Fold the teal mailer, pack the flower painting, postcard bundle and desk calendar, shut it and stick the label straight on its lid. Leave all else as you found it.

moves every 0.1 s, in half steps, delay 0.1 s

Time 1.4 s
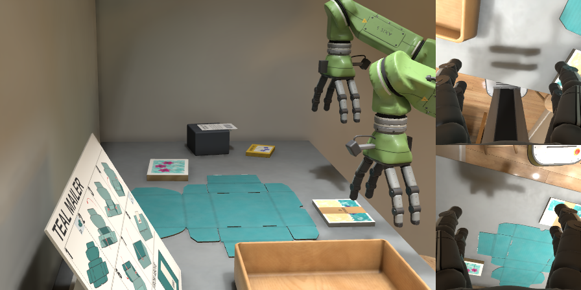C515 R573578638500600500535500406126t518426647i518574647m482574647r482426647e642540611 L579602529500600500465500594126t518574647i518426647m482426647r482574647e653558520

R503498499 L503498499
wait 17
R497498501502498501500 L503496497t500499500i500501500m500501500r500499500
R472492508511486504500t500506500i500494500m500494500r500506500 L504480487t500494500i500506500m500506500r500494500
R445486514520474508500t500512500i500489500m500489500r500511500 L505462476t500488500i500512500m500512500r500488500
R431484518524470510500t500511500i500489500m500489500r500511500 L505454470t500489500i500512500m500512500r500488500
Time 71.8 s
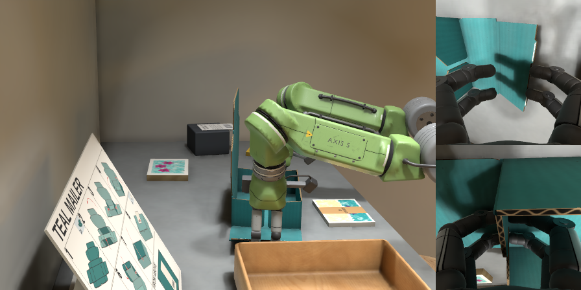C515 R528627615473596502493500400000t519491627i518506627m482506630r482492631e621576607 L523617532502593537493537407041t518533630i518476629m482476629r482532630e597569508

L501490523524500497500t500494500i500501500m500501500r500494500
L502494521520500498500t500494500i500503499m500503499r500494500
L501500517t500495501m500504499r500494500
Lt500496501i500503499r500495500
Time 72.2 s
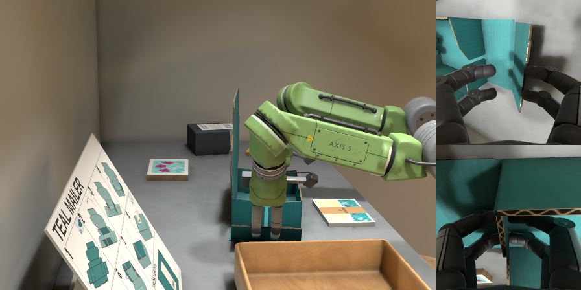C515 R528627615473596502493500400000t519491627i518506627m482506630r482492631e621575607 L523612535503586551493551414034t518527628i518477629m482477629r482526628e597568507

Lt500499502i500500501m500500501r500498502
Lt500502503i500498501m500497501r500501503
Li500496501m500496501r500503503
L500508506t500504503i500496501m500496501r500504503
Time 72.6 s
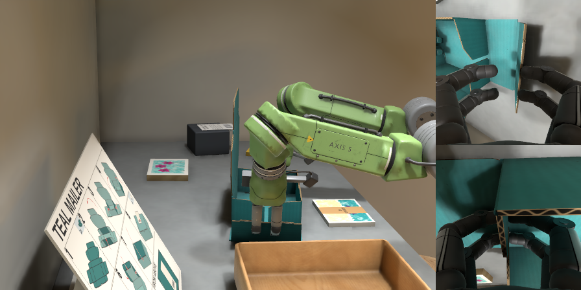C515 R528627615473596502493500400000t519491627i518506627m482506630r482492631e621576607 L523612536503585552494552415028t518522627i518479629m482479629r482522627e597568507

Lm500497501
L500512494i500498501e497510497
L497514470t500503502i500498500m500498500r500503502e495508490
Re513510498 L497528461490500499500e497512495
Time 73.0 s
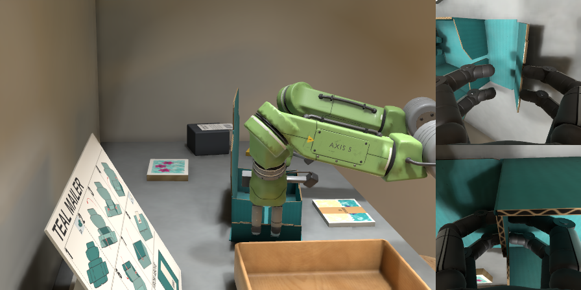C515 R528627615473596502493500400000t519491627i518506627m482506630r482492631e621576607 L523612535503585552494552415034t518525628i518475630m482475630r482524628e596568507

L497546463468500503500
L498556479461500503500t500501501i500498501m500498501r500502501
L500552494470500503500
L501536509480500502500
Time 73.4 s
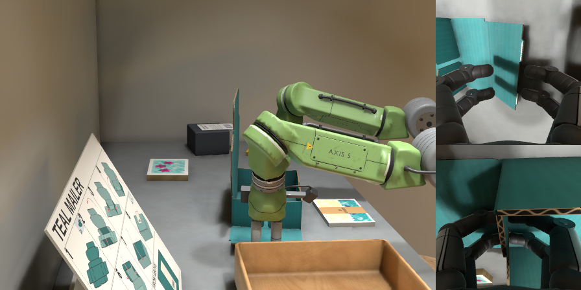C515 R528627615473596502492500400000t519491627i518506627m482506630r482492631e621576607 L522621527503593537493537407038t518527630i518473630m482473630r482527630e597572507

L502518521
L501506530
L503504532
L502502526
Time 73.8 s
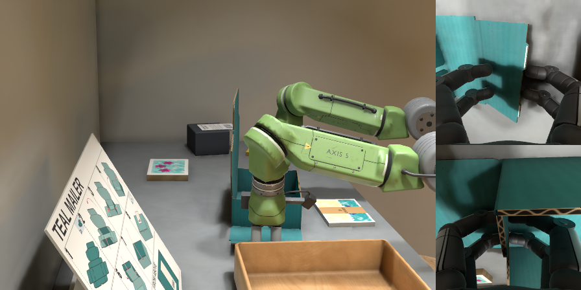C515 R528627615473596502493500400000t519491627i518506627m482506630r482492631e621576607 L522626530502596529493529404040t518528631i518472631m482472631r482528631e597574509

hold
hold
L499502504
R508528496501500511500 L500500515504500499500
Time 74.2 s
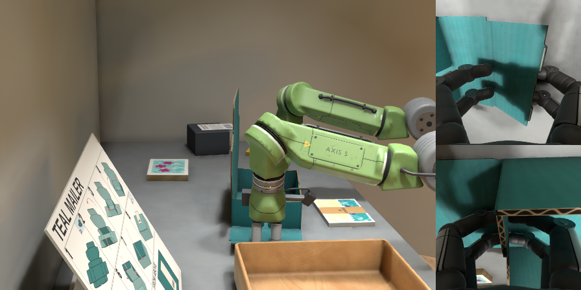C515 R528627615473596502493500400000t519491627i518506627m482506630r482492631e621576607 L523626533502596528493529404040t518528631i518472631m482472631r482528631e598574510

R508528496500500519500 L502498528
R507528498502500515500 L502496534506500500500
L502492534506500500500
R507530498 L501482530511500499500
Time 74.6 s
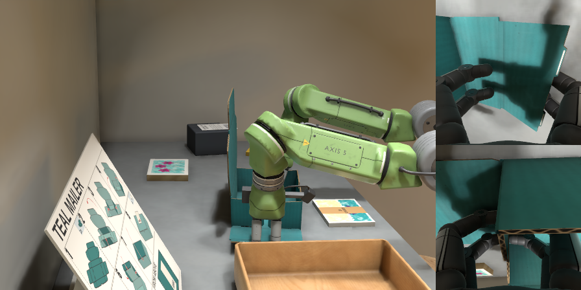C515 R528627615466594503493500400000t519491627i518506627m482506630r482492632e625577606 L523626538502595531493531405040t518528631i518472631m482472631r482528631e598573511

R507530498499500504500 L501470525517500499500t500502500i500498500m500498500r500502500
L499460523526500498500
L502450526530500497500t500501499r500501499
L502442534530500497500t500501499i500498500m500498500r500501499
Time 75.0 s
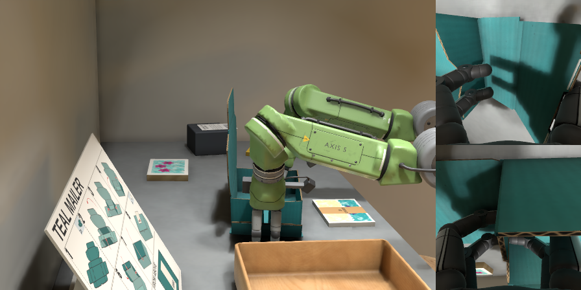C515 R528627615465594503493500400000t519491627i518506627m482506630r482492632e626578606 L523619544503591542493542410044t518531631i518471631m482471631r482531631e597572510

L503438545528502498500
L502444553521502498500
L503452558513500500500
L503464558500500500500
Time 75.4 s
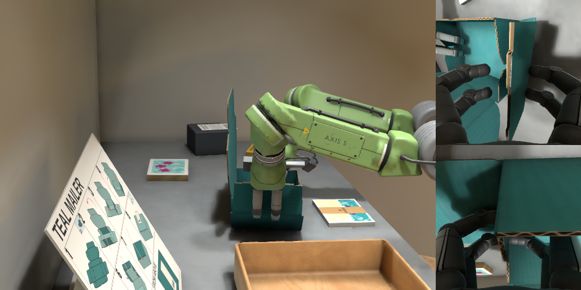C515 R528627615465594503493500400000t519491627i518506627m482506630r482492632e626578606 L524607553504581559493559420047t518532630i518469631m482469631r482532630e597568510

L503476551487500500500t501498500
L503488545483500501500r500499501
L503496543483500501500
L503504539481500500500
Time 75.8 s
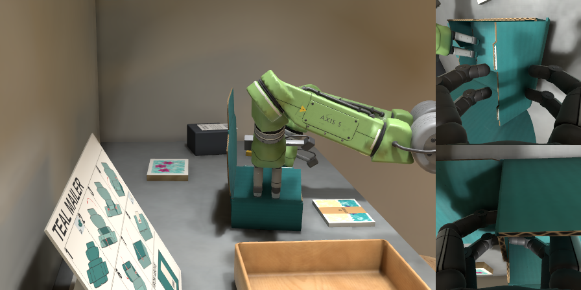C515 R528627615465594503493500400000t519491627i518506627m482506630r482492632e626578606 L525601564504584554493554416047t519532630i518469631m482469631r482532630e595565514

L502508534477500501500r500499500
L501512530474500502500
L503518530474500502500t499500500
L503524530472500502500r500497500
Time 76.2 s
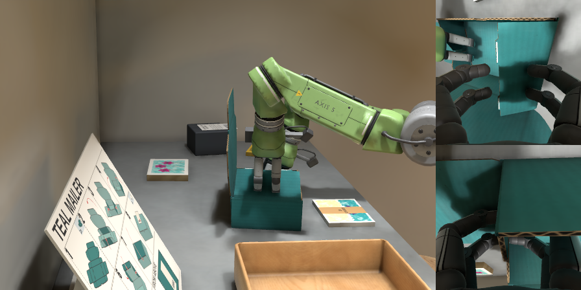C515 R528627615465594503493500400000t519491627i518506627m482506630r482492632e626578606 L525602570503592539493539408046t519531630i518469631m482469631r482533631e593563520

L502530526472500502500r500497500
L500536519474500502500
L502538515477500501500
L501540509481500500500
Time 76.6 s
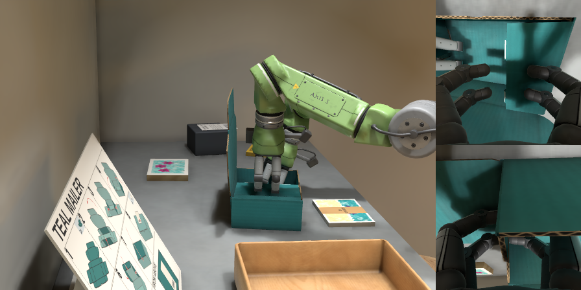C515 R528627615465594503493500400000t519491627i518506627m482506630r482492632e626578606 L526608575501598520493520402046t518531630i518469631m482469631r482530630e590562526

L501536504489500501500r500501501
L501500496508500500500t500499501r500501500
L498454485530500499500t500498501i500503500m500503500r500497500
L495432456545500497500t500493501i500509500m500509500r500491500
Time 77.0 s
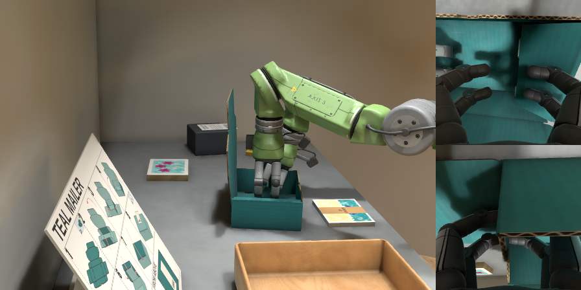C515 R528627615465594502493500400000t519491627i518507626m482506630r482492632e626578606 L526611576501599512493512401046t518531630i518469631m482469631r482530631e590562529

Re515510498 L493434429552500495500t500488500i500512500m500512500r500488500e521506433
L492448405556500494500t500488500i500512500m500512500r500488500
L491466395558500495500t500491500i500505500m500505500r500495500
L490488386549502496500t500501500r500499500
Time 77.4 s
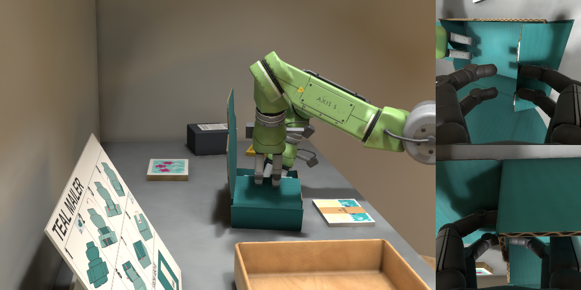C515 R528627615465594502493500400000t519491627i518506626m482506630r482492632e626577606 L525598564503589546493546411025t518520631i518479631m482479631r482520631e594563516

R507528498 L490508386535502496500t500500497i500510495m500510495r500490495
R507522498500500494500 L492534399522500496500t500493494i500521489m500521489r500480489
R505514497498500485500 L493556420513500498500t500497500i500501500m500501500r500499500
R505504497499500489500 L496572453t500497500i500502500m500502500r500499501
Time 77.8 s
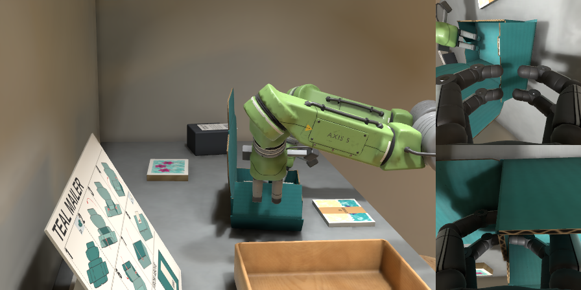C515 R528627615468595502493500400000t519491627i518506627m482506630r482492631e624577606 L523598541505572569495569428011t518517628i518490627m482490627r482510627e596564505

R504498499 L500572481t500502503i500489506m500491505r500510505
R506496500t499514491i500478485 L503544497m500494503r500506503
L506514500
Lt500501501
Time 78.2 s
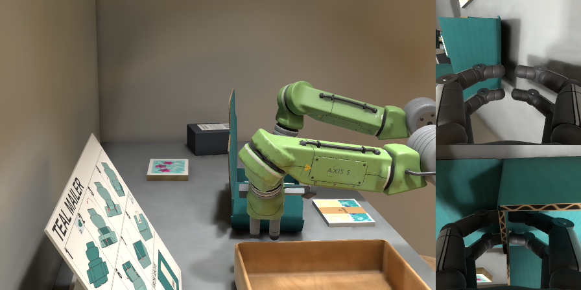C515 R528626614473596502493500400000t519492629i518506629m482506630r482492631e622576607 L522612535506570571495571430013t518515630i518486630m482487629r482514629e595569503

Rt500514489i500478483
hold
hold
hold
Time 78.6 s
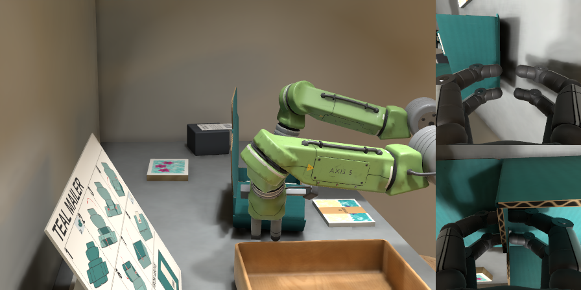C515 R529626614472596502493500400000t518491629i518506629m482506630r482492631e623576606 L523612535506571570495571429016t518516631i518484630m482484631r482516630e595569503

hold
Rm500478483r500523483
hold
L503500499
hold
Rt501515488i500478482 L507504519t500505500i500495500m500495500r500505500
L513514552500498500500t500507500i500493500m500493500r500507500
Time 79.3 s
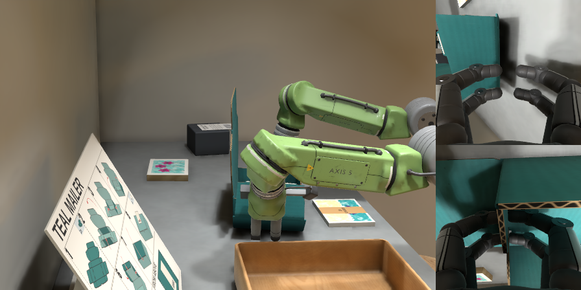C515 R529626614472596502493500400000t518491629i518506629m482506631r482492631e623576607 L523612535506571570495571429016t518516631i518484630m482484631r482516630e595570503

L515512572
L512500575
L508490569499500502500i500498500
R503500499 L508488563496500501500
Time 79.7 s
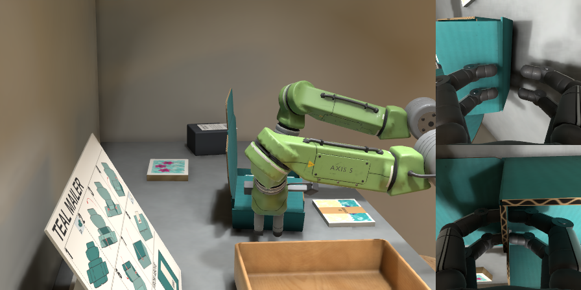C515 R529626614472596502493500400000t520491629i518506629m482506631r482492631e622575607 L525613548505571570495570429029t518523631i518478630m482478630r482522630e599572507

Rt498515488i500478481m500479484r500522484 L506492556491500501500m500499501
L504496547489500501500i500499501
L504504535479500502500m500498501
L504508520466498502500i500499501
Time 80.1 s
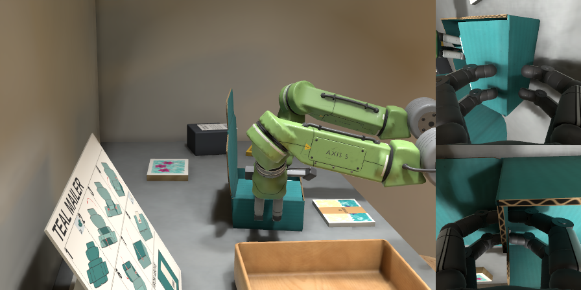C515 R529626614472596502493500400000t518491629i518506629m482506631r482492631e623576606 L526612560505575566495566425030t518523631i518477630m482478630r482523630e599571511

L501510509458498508500m500499501
L500510506455498517500
L498512506456498526500i500501500
L497514503458496533500t500499500m500501500
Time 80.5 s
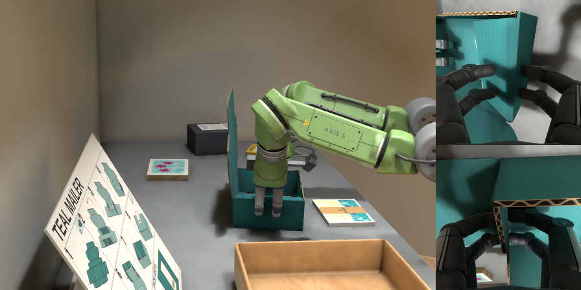C515 R529626614472596502492500400000t517491629i518506629m482506631r482492631e623576606 L525614562499591542492542410032t518524631i518476631m482476631r482523630e599570515

L493516502461492538500
L494518500466490542500
Rt502516487i499477480m499479485r499522485 L494518500473490546500
L496518499481492548500i500502501
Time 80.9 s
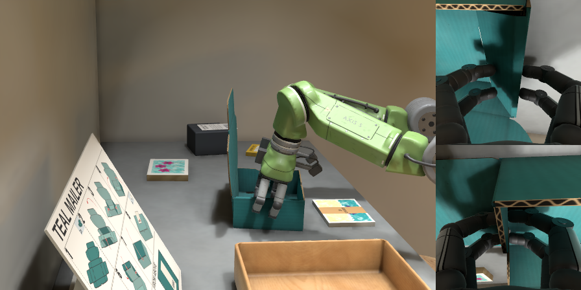C515 R529626614472596502492500400000t517491629i518506629m482506631r482492631e623576606 L523617562473595514490512401031t518523631i518476630m482477631r482523630e606575517

L499516497489494549500t500498499i500504499m500504498r500496499
L502516494496496545500t500492497i500512495m500512495r500488495
L502514492501498536500t500487494i500520490m500520490r500480490
L502514492501500523500t500484492i500523487m500522487r500477486
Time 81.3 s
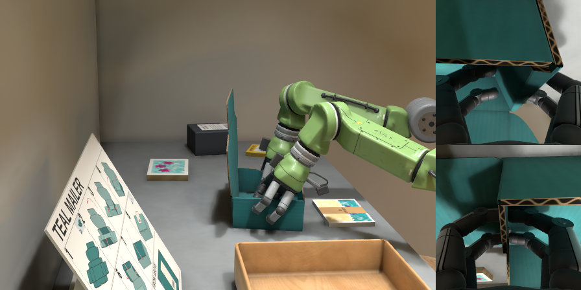C515 R529626615472596502493500400000t521491628i518505628m482506631r482492631e623576607 L522620562442582504493500400028t518522630i518478630m482481629r482521630e618581512

Rt498515489r499522485 L502512492500502513500t500488494i500520489m500515491r500480488
L502512492i500518491m500512493
L504510493499500502500t500490496i500513493r500482489
L504508495t500489497i500512495m500514494r500481490
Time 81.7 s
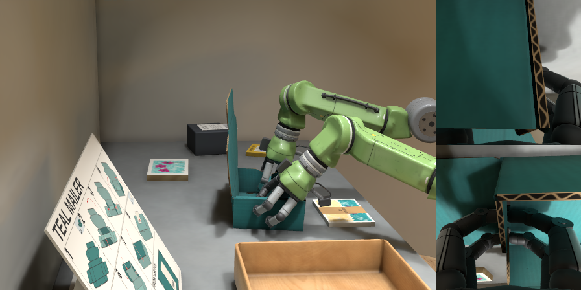C515 R529626615472596502493500400000t520491628i518505628m482506631r482492632e623576607 L521621560433575505493500400006t518514626i518492624m482491623r482513627e622583509

L504508495
L502508494i500513494m500515493
Rt499516487 Li500514492m500516491
hold
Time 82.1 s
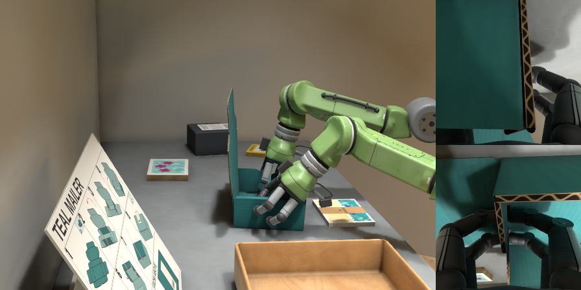C515 R529626615472596502493500400000t519491628i518505628m482506631r482492632e623576607 L521620560433574505493500400005t518512627i518491626m482491625r482512629e623583509

Li500515491
hold
hold
L501516496t500493497i500512492m500513493r500485490
L501522496t500495499i500510494m500511495r500487492
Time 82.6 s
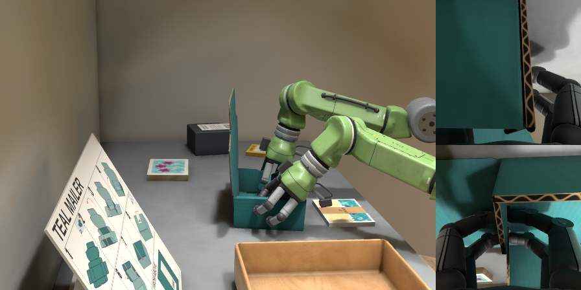C515 R529626615472596502493500400000t518491628i518505627m482506631r482492632e623576607 L521620560433574505493500400005t518512627i518491626m482491626r482512629e623583509

L501530496t500496500i500509495m500509496r500489494
L501540496t501495498i500506498m500507498
L502546494i500505499m500506498r500490494
L502542494t500496497i500504499r500491495
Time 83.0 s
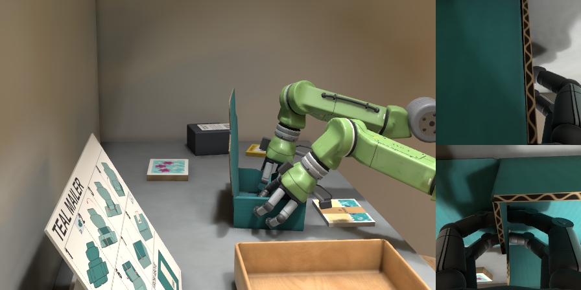C515 R529626614472596502493500400000t518491628i518505627m482506631r482492632e622575607 L521622560432573505493500400006t518513628i518491625m482491626r482513628e623584508

L502538494t500496498i500504499m500505498
Rt501516486m499480485r499522485 L502538494i500503499r500492496
Lt500497499m500505499r500492497
hold
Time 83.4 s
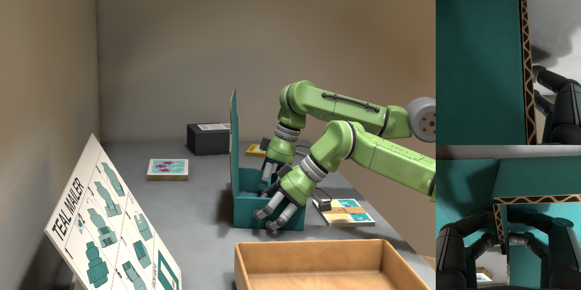C515 R529626614472596502493500400000t518491628i518505627m482506631r482492632e622575607 L521623560433574505493501400006t519512627i518491626m482491626r482512627e622584509

hold
Rt498516489i499479482m499480485r499522486
Rt499513490i499483487m499484489r499517490 L501530496t500495498i500505498m500507497r500490496
Rt500504497i500493496m500494497r500506497 L501516496t500490495i500512493m500514492r500483490
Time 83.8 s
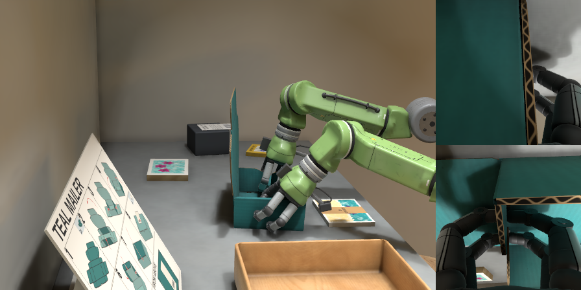C515 R529626615472596502493500400000t520491627i518505627m482506631r482492632e623576607 L521623560434575505493501400006t518512627i518491626m482491626r482512627e622584509

Rt501500499i500499500m500501500r500499500 L499502496t500489494i500514492m500515491r500482489
Rt500499500i500501500 L499498496m500516490r500482488
Rt500498501i500502500m500502500r500498500 L501496498i500515490r500482488
Rt500497502i500503500m500502500r500498500 L501496498500500500500
